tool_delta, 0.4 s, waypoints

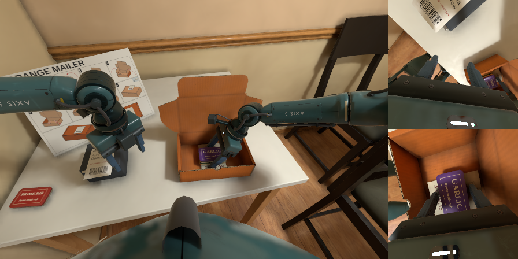R 65 493 355, -47 88 -4, -8 0 100, 75. L -178 378 264, 0 100 1, 64 -1 77, 70. Base. Head -3 46. Camera 525, 0 72 70, 100 0 0

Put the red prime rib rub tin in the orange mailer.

R511497431500498500497 L500500500 B500500500
